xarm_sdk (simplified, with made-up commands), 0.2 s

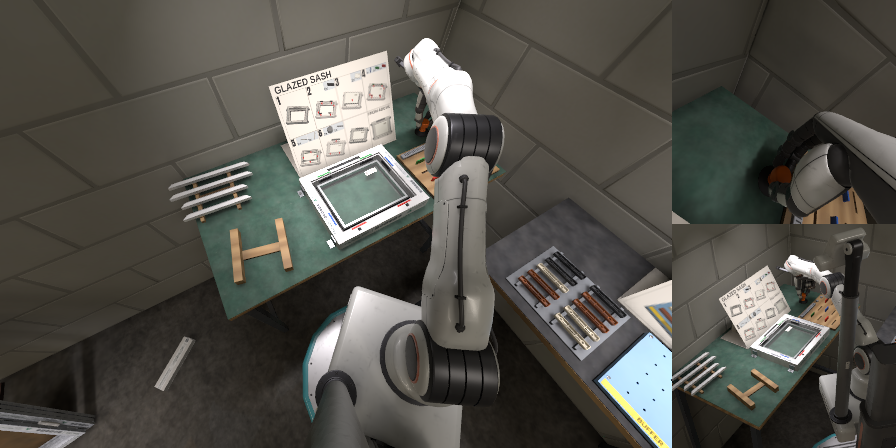R 872 108 70, 0 1 -100, 74 -68 -1, 22, tips 22 42 177, 34 83 176, 8 87 176, -15 61 79, -31 59 72. Base. Camera 6 178 698, 46 15 -88, 32 -95 0
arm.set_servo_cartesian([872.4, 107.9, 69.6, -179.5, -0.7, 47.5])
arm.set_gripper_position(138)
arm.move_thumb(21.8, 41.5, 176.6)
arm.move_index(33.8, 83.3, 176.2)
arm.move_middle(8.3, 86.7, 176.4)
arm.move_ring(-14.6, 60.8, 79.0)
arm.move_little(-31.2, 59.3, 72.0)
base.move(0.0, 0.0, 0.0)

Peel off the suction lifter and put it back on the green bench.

arm.set_servo_cartesian([872.7, 108.2, 52.5, -180.4, -0.6, 47.7])
arm.set_gripper_position(47)
arm.move_thumb(23.8, 76.6, 164.6)
arm.move_index(30.8, 67.4, 170.2)
arm.move_middle(8.1, 68.7, 167.4)
arm.move_ring(-15.0, 61.3, 78.5)
arm.move_little(-30.3, 58.6, 73.0)
base.move(0.1, -0.1, 0.0)
